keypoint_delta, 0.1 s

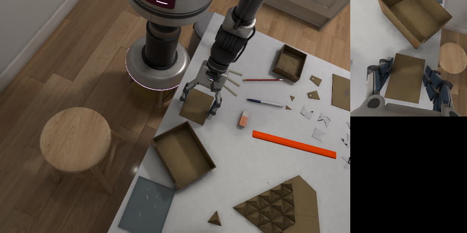R 187 748 350, -18 88 -43, -92 0 38, 89. Camera 1521, 14 92 38, 99 -15 0

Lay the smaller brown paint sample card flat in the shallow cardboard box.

R500482499490500504509500496
